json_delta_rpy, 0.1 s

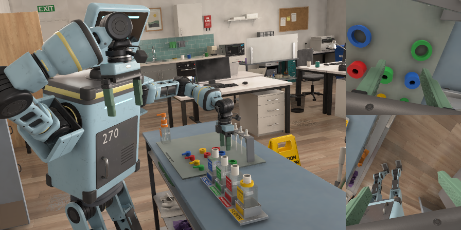R 361 -269 1335, 0 0 -100, 0 -100 0, 110. L 356 482 943, -2 -1 -100, 71 -71 0, 58. Base. Camera 886 -922 1515, -49 84 -25, 87 48 -9

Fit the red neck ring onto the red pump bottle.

{"left": {"position": {"x": -15.1, "y": 19.4, "z": -5.7}, "rotation": {"roll": 0.4, "pitch": -0.3, "yaw": -0.1}}}
